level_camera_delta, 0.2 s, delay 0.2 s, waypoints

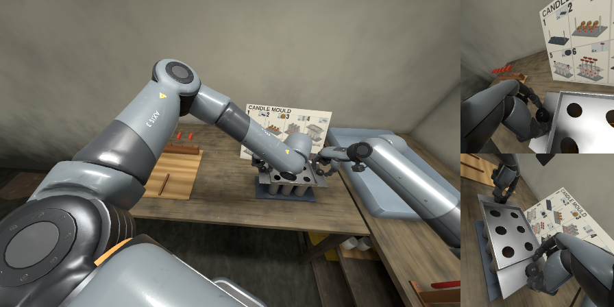R 376 492 405, 1 100 -1, -52 1 85, 18, tips 17 22 124, 26 70 125, 6 43 74, -13 40 65. L 136 494 416, 0 100 0, 68 -1 -73, 17, tips 16 -23 123, 26 -69 125, 6 -44 73, -13 -41 65. Base. Head 27 45. Camera 648, 0 70 71, 100 0 0

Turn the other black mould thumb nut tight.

R501501500499500501499t501501500i500500500m500500500r500500500 L501501500500500500500t500500500i500500500m500500502r500500502 B500500501
